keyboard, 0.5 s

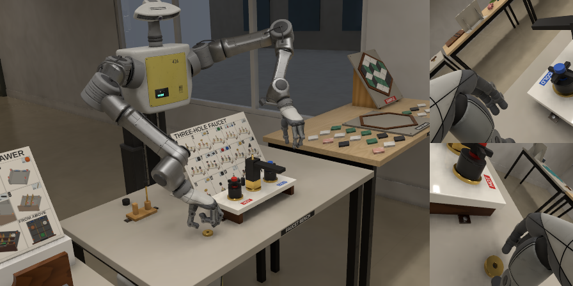R -70 689 1277, 0 100 0, 100 0 0, 24, tips 15 23 122, 17 79 123, 7 47 80, -11 44 72. L 280 545 1677, 0 100 0, -46 0 89, 46, tips 14 -20 134, 26 -82 136, 7 -82 135, -11 -44 71. Base. Camera 717, -2 30 95, 100 6 0

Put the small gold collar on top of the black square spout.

R> d3 f6
